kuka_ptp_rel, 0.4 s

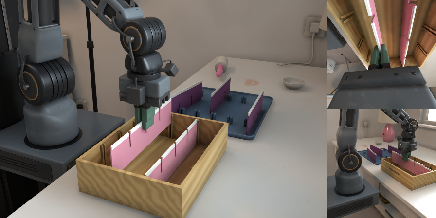R joints 10 -1 125 0 56 -100, 384 -55 115, 0 0 -100, 100 0 0, 3. Torso joints 363. Base. Camera 716 -677 440, -39 84 -39, 91 42 0

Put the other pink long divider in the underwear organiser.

PTP_REL {A1 -0.41, A2 3.93, A3 2.76, A4 -0.56, A5 -6.53, A6 0.75}
GRIP(0.0)
